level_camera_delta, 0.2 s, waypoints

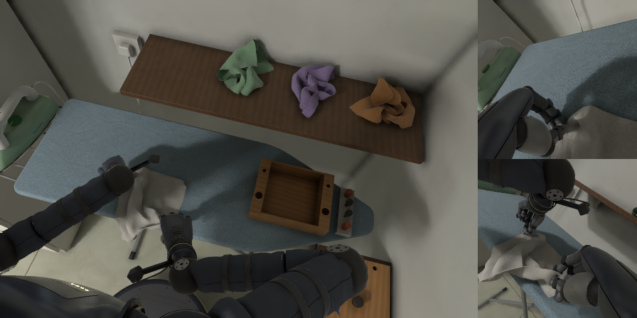R -138 871 237, -22 95 22, -17 -25 95, 0, tips 20 56 120, 23 64 126, 5 36 118, -10 43 56, -22 42 51. L -293 940 419, 1 100 -1, 58 -1 -82, 0, tips 14 -45 120, 20 -57 124, 6 -53 122, -10 -42 58, -21 -41 52. Base. Camera 1833, 6 88 47, 100 -7 0

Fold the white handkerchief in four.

R500500501t501529479i497476490m499495496r500500500l501499500 L499503499499500500500t506470482i499520491m499514492r500499498l499499499 B500500500
